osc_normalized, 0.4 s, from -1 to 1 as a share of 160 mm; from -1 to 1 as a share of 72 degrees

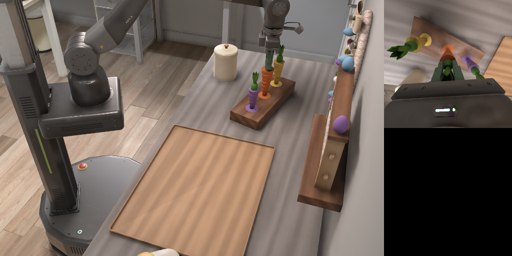R 716 -110 185, 0 0 -100, -27 -96 0, 22. Base. Camera 228 -1293 934, 13 76 -64, 98 -18 -1

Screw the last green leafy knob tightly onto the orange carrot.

[0.000, 0.002, 0.001, 0.001, 0.000, -0.424, 0.99, 0.000, 0.000, 0.000]
